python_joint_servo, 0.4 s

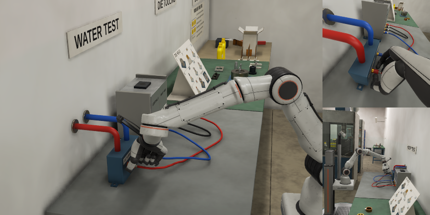R joints -17 26 84 -67 83 118, 738 39 48, 46 0 -89, -17 -98 -9, 10, tips 23 44 154, 25 90 157, 9 61 100, -14 57 86, -31 57 77. Torso joints 317. Base. Camera 404 1317 777, 16 -92 -35, -99 -16 -2
arm.servo_j([-0.298, 0.452, 1.471, -1.170, 1.451, 2.068])
arm.gripper.move(0.010)
arm.move_thumb(0.023, 0.044, 0.154)
arm.move_index(0.025, 0.090, 0.157)
arm.move_middle(0.009, 0.061, 0.100)
arm.move_ring(-0.014, 0.057, 0.086)
arm.move_little(-0.031, 0.057, 0.077)
torso.move(0.317)
base.move(0.000, 0.000, 0.000)

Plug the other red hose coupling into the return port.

arm.servo_j([-0.303, 0.415, 1.491, -1.172, 1.470, 2.052])
arm.move_thumb(0.024, 0.044, 0.154)
arm.move_index(0.025, 0.089, 0.156)
arm.move_middle(0.009, 0.062, 0.105)
arm.move_ring(-0.014, 0.057, 0.093)
arm.move_little(-0.031, 0.056, 0.080)
